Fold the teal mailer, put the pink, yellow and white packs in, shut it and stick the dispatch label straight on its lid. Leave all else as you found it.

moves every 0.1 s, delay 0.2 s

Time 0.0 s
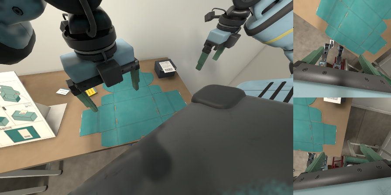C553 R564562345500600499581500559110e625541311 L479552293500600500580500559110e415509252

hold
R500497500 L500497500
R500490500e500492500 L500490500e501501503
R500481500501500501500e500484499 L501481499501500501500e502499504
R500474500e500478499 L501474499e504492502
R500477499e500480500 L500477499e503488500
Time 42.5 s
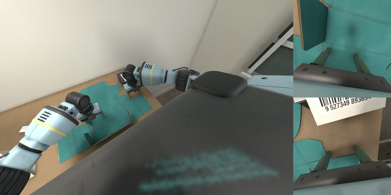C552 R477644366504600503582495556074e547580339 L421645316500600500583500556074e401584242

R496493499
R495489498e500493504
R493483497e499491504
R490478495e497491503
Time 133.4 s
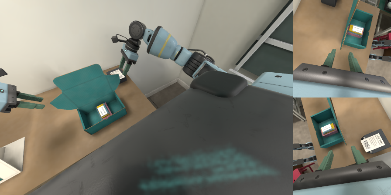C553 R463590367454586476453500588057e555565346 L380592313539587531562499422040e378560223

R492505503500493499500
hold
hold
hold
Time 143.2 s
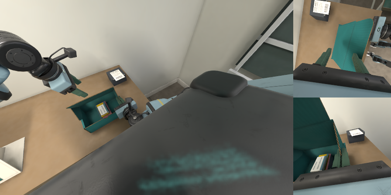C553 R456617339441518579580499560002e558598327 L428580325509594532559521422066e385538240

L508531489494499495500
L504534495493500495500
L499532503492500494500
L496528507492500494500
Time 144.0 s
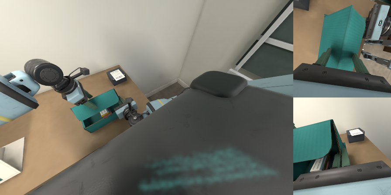C553 R456617339441518579580498560002e559598327 L432601321521597515559500419067e388548243

R500499500500500501517 L499502501
hold
hold
hold
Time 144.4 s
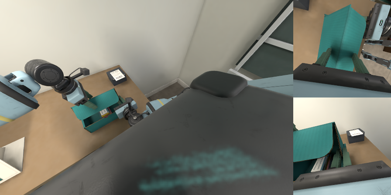C553 R456616339441518579580499560015e558598327 L432601321521597515559500419067e388549243

R501501499 L499502501500500500500
R506499493
R512497485
R519496483
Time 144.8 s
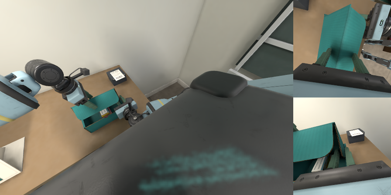C553 R456616338441518579580499560019e559598327 L432601321521597514558499419067e388549243

R524496485e517499498
R525497494e520495501
R521498502501500501500e520493503
R513500504
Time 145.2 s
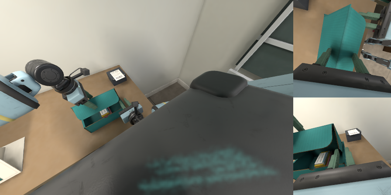C552 R465614332441518579580499560019e564598326 L432601321521597514558499419067e388549244

hold
hold
hold
R502499506496500497500 L499501501501500500484
R504498511492501494500 L499501501501500501500
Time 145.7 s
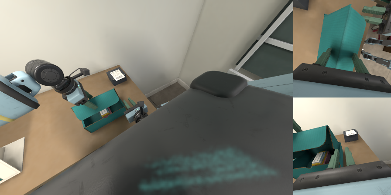C553 R470614333441517579580499560019e570596326 L432601321521597514558499419067e388549244

R505497515489501492500 L498506502505499503500
R506497517487500491500 L498512503509499506500
R507496519486500490500 L497517503512500509500
R508496519485501490500e505476515 L498518502514500511500
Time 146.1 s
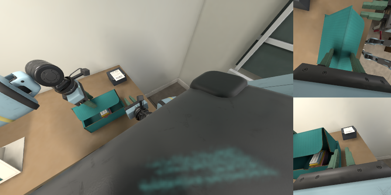C553 R471613337443529577580499559019e572593329 L432602321519597517559503419052e387549243

R507497518485501490500 L501519498516500511500
R507497517486500490500 L503518494517500511500
R506497515487500492500 L504518493516500511500e495510491
R504497511490500494500 L503518494516499511500e498512493
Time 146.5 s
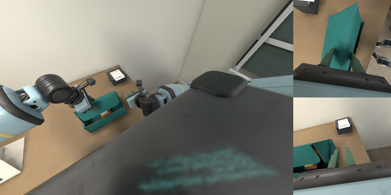C553 R475612345450553569581500559019e574583335 L432609321505593536556527422051e385552239

R503499506495500496500 L503518495515500511500
L503517496513500509500
L502513496
L502507497499500499500
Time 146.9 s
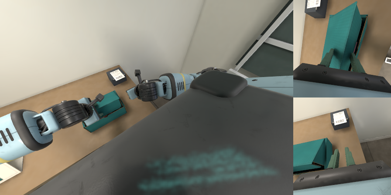C553 R477611350456566560581500559019e575578338 L433616319490582557549553431052e384558236

L502504497492500494500
L502504496486500491500
L502504496484500489500
L502502497484500489500
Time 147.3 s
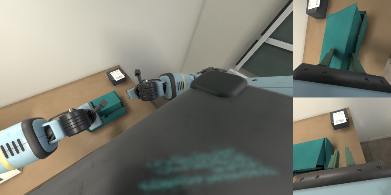C553 R477611350456566560581500559019e575577338 L434619317490581558549555432052e384560235

L502502498487499491500
L502501499493499496500
L501501499
hold
